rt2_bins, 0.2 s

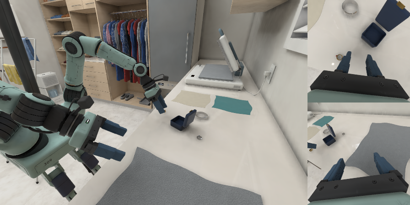R 468 -78 124, 69 44 -58, 54 -84 0, 88. L 466 265 60, 49 7 -87, 16 -99 1, 46. Camera 692 -311 407, -39 80 -45, 91 42 -3

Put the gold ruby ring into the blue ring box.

0 128 128 128 128 128 128 16 116 154 122 126 136 141 131
